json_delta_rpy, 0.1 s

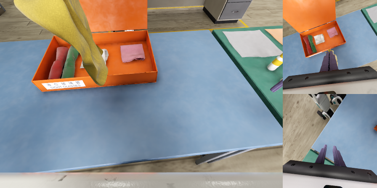R 334 -358 197, 0 0 -100, 84 55 0, 27. L 422 134 406, 42 -5 -91, -11 -99 0, 3. Base. Head 0 55. Camera 142 0 461, 57 0 -82, 0 -100 0

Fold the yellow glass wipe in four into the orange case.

{"left": {"grip": 0.00}, "base": {"forward": 0.0, "left": 0.0, "turn_left": 0.2}}
